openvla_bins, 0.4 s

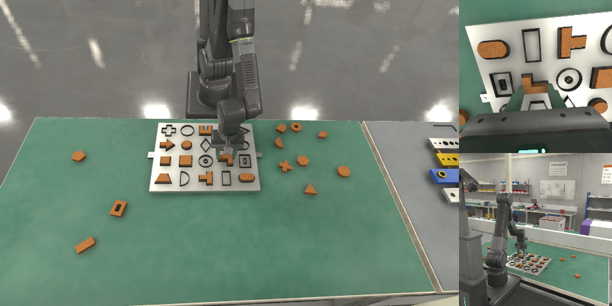R -13 10 996, -7 59 80, -100 1 -9, 47. Base. Camera 853, 7 -59 -80

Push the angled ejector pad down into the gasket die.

128 127 125 128 128 128 145 128 128 128
